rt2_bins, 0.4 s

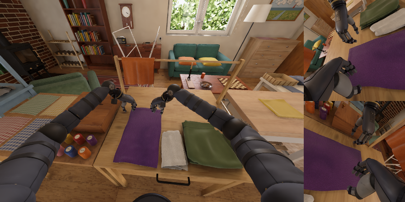R 611 -39 915, -3 -10 -99, 49 86 -10, 37, tips 15 21 124, 21 73 125, 4 73 126, -12 73 121, -28 75 109. L 631 161 916, -1 10 -99, -35 93 10, 37, tips 15 -21 124, 21 -73 125, 4 -72 125, -13 -73 121, -27 -75 109. Base. Head 0 41. Camera 135 0 1437, 75 0 -66, 0 -100 0

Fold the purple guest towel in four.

0 148 124 118 135 124 74 158 128 128 128 128 128 128 128 128 128 128 128 128 128 128 128 148 126 118 120 126 183 158 128 128 128 128 128 128 128 128 128 128 128 128 128 128 128 128 128 128 128 128
